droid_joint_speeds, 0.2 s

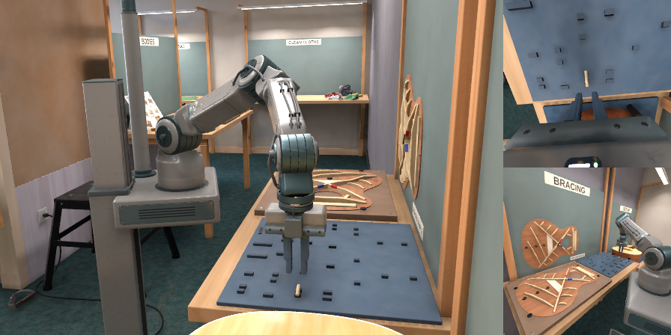R joints 45 61 -46 70 44 67 16, 299 -592 81, 1 1 -100, 95 -32 0, 18. Torso joints 564. Base. Camera 134 -1399 482, 10 97 -24, 99 -11 -3

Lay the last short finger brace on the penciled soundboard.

[-0.14, -0.02, 0.04, 0.29, 0.04, -0.25, -0.04, 0.84, 0.000, 0.000, 0.000, 0.00]
